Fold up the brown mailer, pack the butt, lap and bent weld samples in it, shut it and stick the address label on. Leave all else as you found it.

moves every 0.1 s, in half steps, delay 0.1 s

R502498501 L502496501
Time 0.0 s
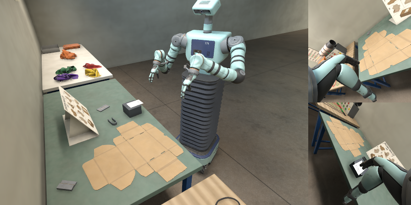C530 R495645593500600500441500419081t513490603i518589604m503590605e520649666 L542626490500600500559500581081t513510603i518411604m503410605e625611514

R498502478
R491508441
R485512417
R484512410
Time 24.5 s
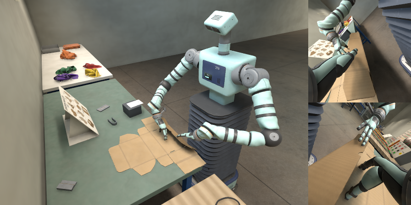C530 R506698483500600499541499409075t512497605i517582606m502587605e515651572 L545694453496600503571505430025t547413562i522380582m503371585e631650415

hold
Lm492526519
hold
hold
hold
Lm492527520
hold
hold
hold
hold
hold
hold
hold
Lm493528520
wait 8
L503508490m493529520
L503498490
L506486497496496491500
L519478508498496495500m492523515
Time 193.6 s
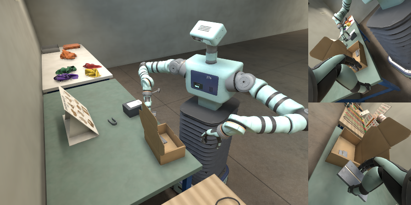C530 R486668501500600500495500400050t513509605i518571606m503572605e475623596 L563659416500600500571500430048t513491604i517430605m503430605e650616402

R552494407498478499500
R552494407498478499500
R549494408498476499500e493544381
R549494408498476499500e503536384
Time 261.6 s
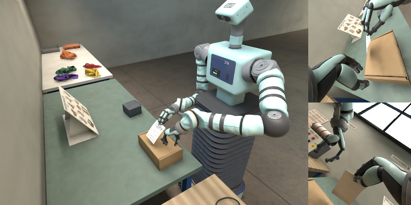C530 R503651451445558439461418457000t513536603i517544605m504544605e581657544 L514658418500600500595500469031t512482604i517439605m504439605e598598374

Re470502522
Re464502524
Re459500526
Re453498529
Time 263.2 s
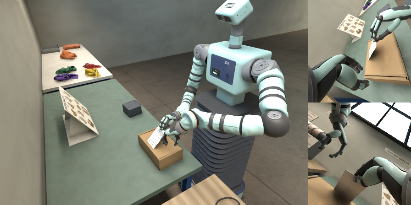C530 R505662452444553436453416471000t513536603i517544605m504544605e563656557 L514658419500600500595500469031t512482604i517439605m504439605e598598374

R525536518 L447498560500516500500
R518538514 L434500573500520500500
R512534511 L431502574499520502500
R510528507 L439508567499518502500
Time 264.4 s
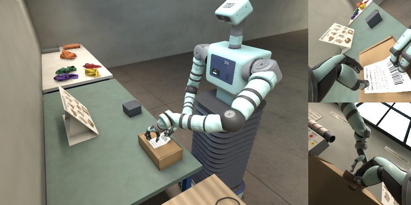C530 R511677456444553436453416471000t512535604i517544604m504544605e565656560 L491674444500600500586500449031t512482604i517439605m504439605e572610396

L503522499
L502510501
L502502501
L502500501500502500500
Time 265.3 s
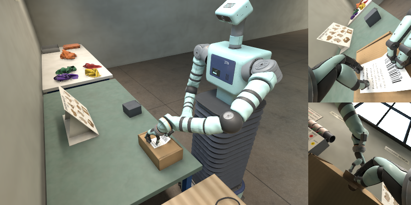C530 R511677456444553436453416471000t512535604i518543604m504544605e565656560 L491678444500600500586500448030t513483604i518440605m504440605e573613398

Rt500499500i500502500m500502500
Rt500498500i500502500m500502500
Rt501498500i500503500m500503500 Lm499498501
Rt501494500i500506500m500506500
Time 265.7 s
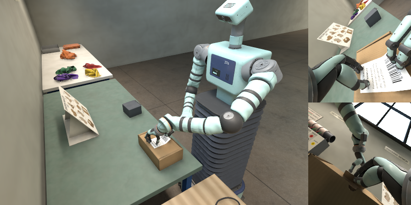C530 R512677456444553436453416471000t512534604i518545604m504546605e565656560 L491678444499600500586501448030t513483604i518440606m504439605e573613398

Rt501490500i500507500m500507500
Rt501490501i500506501m500506501
Rt502492500i500504501 Li500498500
Rt502494500m499502500
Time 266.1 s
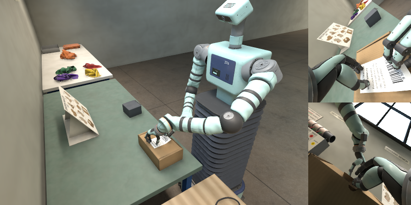C530 R511677455444553436453416471015t512525604i518552605m504553605e565656560 L491678444499600500586501448031t513483604i518440606m503439605e573613398

Lm500498501
R506498506t502495501
R520496518505496503500
R535494532511494506500 Lm500497501
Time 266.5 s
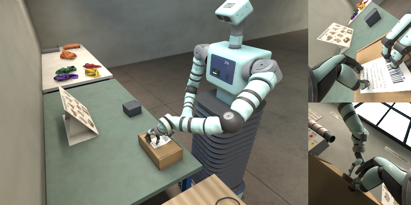C530 R512676456444553436454416471019t513523604i518554605m503555605e565656560 L491678444500600500585501448031t513483604i518439605m503439605e573613398

R536502547511494506500
R528512554511494506500t500499501
R517524550511494506500t499503500
R506534544509494505500t499504500
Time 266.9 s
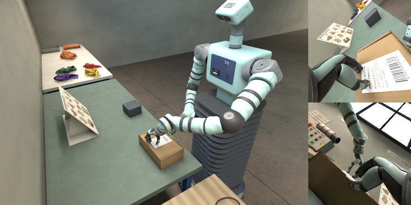C530 R519678466445556439459418461022t514520605i518554605m503555605e568655571 L491678444499600500586501448032t513483604i518438605m503439605e573613398

R494536533504496505500 L496502498i499500500
R486534522 L494502494
R483526507t500501500 L499500497
R480518496503500499500 L510502503t499500500
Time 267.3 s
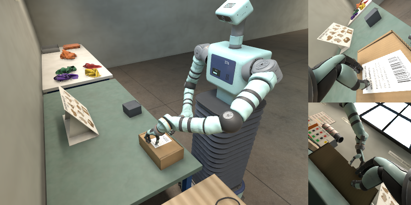C530 R517687472445557439462418458018t513523605i518554605m503555605e564653575 L490678443499600500585500448031t513483604i517439605m503439605e572613399

R487508495 L519502510
R496500498500500500500 L530502516i501500500
Rm500501501 L537500520
Rm500502502 L540502528m502503499
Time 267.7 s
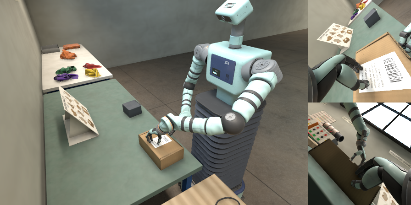C530 R515688472445557439462418458017t513524605i518554605m503552604e562653574 L494678445499600499586501449035t512483604i517438605m500432606e574613397

Rm500504503 L543504534m505509498
Rm500507503 L548502537m508515498
Rm500511504 L549502540m512519498e514506491
Rm500513505 L547502539m511524497e513504493
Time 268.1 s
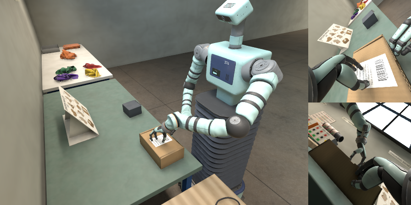C530 R515688472444556439462417458016t513524605i518554605m504552605e562653574 L503678451499600499586501449033t512483604i518439605m503436606e579616394

Rm500509503 L535500523
L530498516m499500500
Rm499505501 L519498510m499496501
R503494504m499503500 L510492503
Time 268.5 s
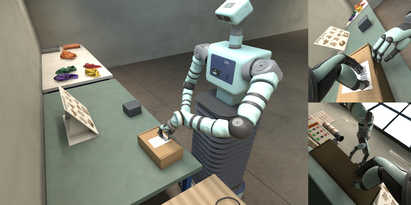C530 R515688472445557439462418458019t513524605i518554605m504557607e562653574 L509679454500600500586500448029t512483604i518439605m504442604e581617393

R507478517503500499500 L510472490500498500500
R507462533505500496500m500501500 L517452477500494500500
R496452546506500494500m500497499 L529448459501490498500
R481448553508500493500m501495499 L540452442501486498500
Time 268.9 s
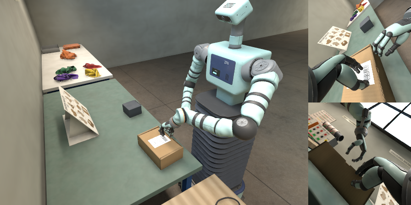C530 R515683477446560441460420455020t513524605i518554605m503559607e564652579 L512672451500600500587500451031t512482604i518439605m504439605e583614390

R467446557511500492500 L549458429500484500500
R461444561512500490500m500498499e474462561 L554462420500482500500
R457442563512500490500e446446567 L554462416500482500500
R455444562510500490500e434432564 L553464417501482498500
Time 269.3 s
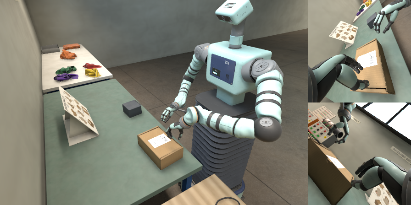C530 R508672490451569446454427449018t513524605i518554605m503555605e564645593 L522663434499600500593501463031t512483604i518439605m504439605e596607378

R457448559510500490500e435424558 L551464421501482498500
R463452553511502492500e445424548 L548468431500484500500
R477468535507502495500 L533478454498490499500
R491484518 L516488479499494497500
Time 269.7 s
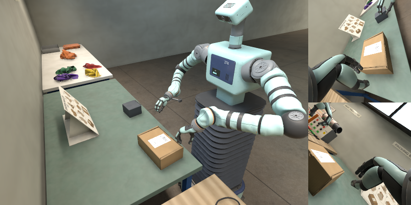C530 R500661502456576452449435443018t513524605i518554605m503555605e550629606 L532656418499600500597501474031t512483604i518439605m504439605e613596370

R496494507 L504494493
R499498502500500500500 L501498498500500500500
hold
hold
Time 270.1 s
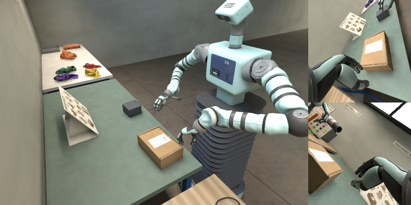C530 R499661504457576452449436443018t513524605i518554605m503555605e548626608 L533656416500600500597500476031t512483604i518439605m504439605e615594369

hold
hold
L503496499
R503498499
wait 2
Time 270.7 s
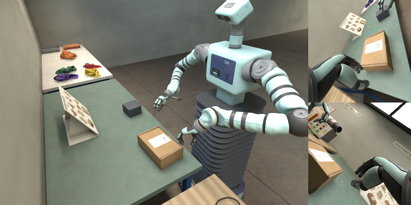C530 R499661504457576452449435443018t513524605i518554605m503555605e549626608 L533655416500600500597500476031t512483604i518439605m504439605e615594369

hold
hold
hold
hold
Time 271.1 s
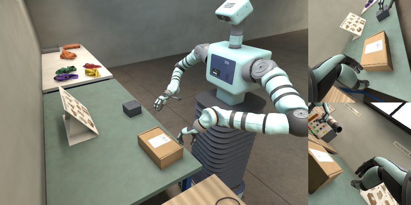C530 R499661503457576452449435443018t513524605i518554605m503555605e549626607 L533655416500600500597500476031t512483604i518439605m504439605e615594369

hold
hold
hold
hold
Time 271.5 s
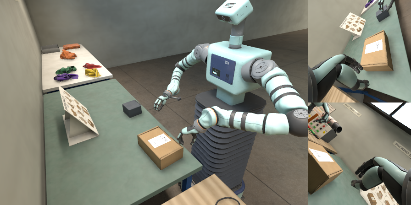C530 R499661503457576452449435443018t513524605i518554605m503555605e549626607 L533655416500600500597500476031t512483604i518439605m504439605e615594369

done
